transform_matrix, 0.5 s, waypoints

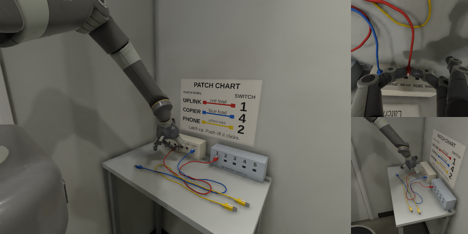R 724 272 65, 44 11 -89, -19 98 3, 7, tips 0 -18 159, 30 98 175, 0 12 160, -30 94 177. Camera 126 -241 421, 75 62 -23, 64 -77 1
matrix: -0.878 -0.194 0.437 0.724 -0.161 0.981 0.111 0.272 -0.450 0.027 -0.893 0.065; gripper: 0.007; thumb: 0.000 -0.018 0.159; index: 0.030 0.098 0.175; middle: 0.000 0.012 0.160; ring: -0.030 0.094 0.177

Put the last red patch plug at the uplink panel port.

matrix: -0.877 -0.188 0.441 0.732 -0.157 0.982 0.106 0.270 -0.453 0.024 -0.891 0.058; gripper: 0.000; thumb: 0.000 -0.008 0.152; middle: 0.000 -0.004 0.150
